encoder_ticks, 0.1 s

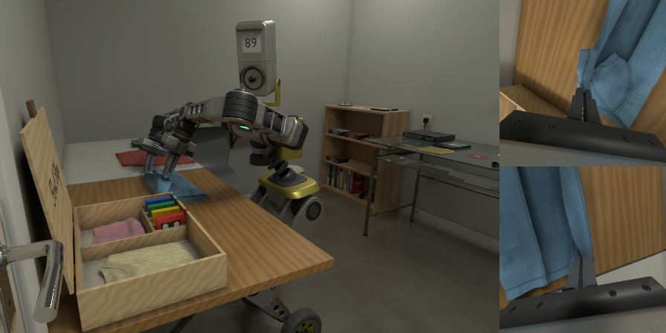R joints 99 77 -101 124 -98 60 -44, 431 -265 39, 40 24 -88, 91 -1 41, 3. L joints 113 23 -101 114 -95 75 6, 427 20 103, 40 -8 -91, -91 -9 -40, 4. Torso joints 256. Base. Camera 738 1091 423, -49 -83 -27, -86 51 1
3169,2928,901,3456,928,2733,1551,3,3337,2310,894,3345,962,2899,2122,4,256,0,0,2048

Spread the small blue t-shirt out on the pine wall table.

3161,2946,899,3483,887,2710,1569,0,3346,2295,880,3385,922,2914,2212,4,256,0,0,2048
